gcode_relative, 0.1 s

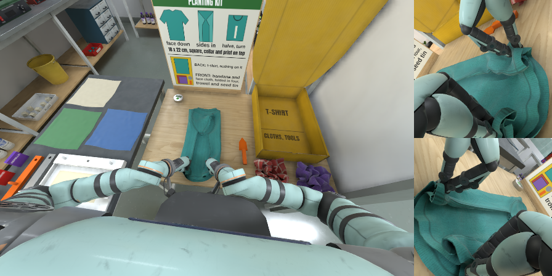R 285 19 826, 5 4 -100, 82 58 6, 0, tips 12 31 106, 14 44 106, 3 44 106. L 281 124 824, 5 -4 -100, -80 60 -6, 0, tips 7 -32 106, 15 -40 104, 3 -43 106. Base. Head 7 55. Camera 97 9 1415, 51 7 -86, 12 -99 -1

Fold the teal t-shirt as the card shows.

T1 G91 G1 X5.5 Y0.2 Z10.9 A0.2 B-0.3 C-0.4 S0.0
T2 G91 G1 X5.4 Y0.3 Z11.3 A-0.2 B-0.4 C0.4 S0.5
